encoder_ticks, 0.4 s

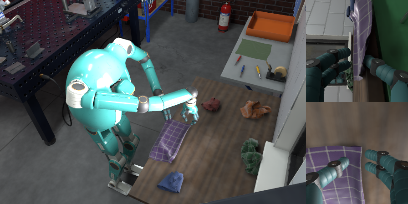R joints 87 -5 -66 34 72 -83 58, 503 124 840, 1 0 -100, 100 -7 1, 25, tips 0 -22 145, 12 21 147, -12 20 147. L joints 5 51 -47 104 -158 -21 -170, 362 122 795, 64 -76 -7, -5 5 -100, 20, tips 0 18 145, 12 -18 146, -12 -18 146. Torso joints 486. Base. Camera 806 -933 2078, -33 63 -70, 91 42 -4
3042,1996,1293,2436,2868,1102,2713,25,0,-22,145,12,21,147,-12,20,147,2102,2624,1514,3235,255,1808,111,20,0,18,145,12,-18,146,-12,-18,146,486,0,0,2048

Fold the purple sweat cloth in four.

3037,1995,1292,2435,2865,1106,2715,25,0,-21,145,12,21,147,-12,21,147,2097,2627,1524,3258,262,1852,108,22,0,19,145,12,-18,146,-12,-18,146,486,0,0,2048
